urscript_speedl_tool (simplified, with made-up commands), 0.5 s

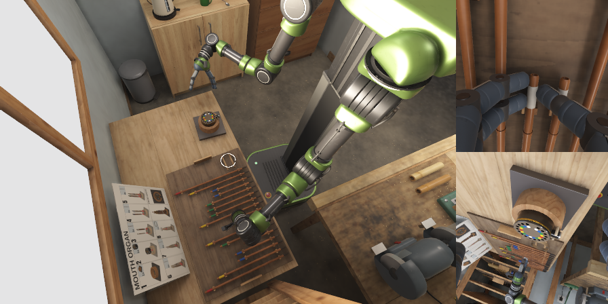R -142 975 886, 1 73 -68, 82 38 42, 126, tips 0 -75 146, 12 74 147, -12 74 147. L 47 1122 177, 0 100 0, -38 0 92, 6, tips 0 13 146, 12 -11 147, -12 -11 147. Base. Camera 1911, 0 90 45, 100 0 0

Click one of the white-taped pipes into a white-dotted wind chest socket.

right: speedl(in_tool([0.000, 0.000, 0.000, 0.00, 0.00, 0.00]), a=5)
right: rq_move(0)
right: set_thumb([0.000, 0.000, 0.000])
right: set_index([0.000, 0.000, 0.000])
right: set_middle([0.000, 0.000, 0.000])
left: speedl(in_tool([0.001, 0.000, -0.040, 0.00, 0.00, 0.00]), a=5)
left: rq_move(255)
left: set_thumb([0.000, -0.027, -0.015])
left: set_index([0.000, 0.021, -0.011])
left: set_middle([0.000, 0.020, -0.011])
set_base([0.000, 0.000, 0.000])
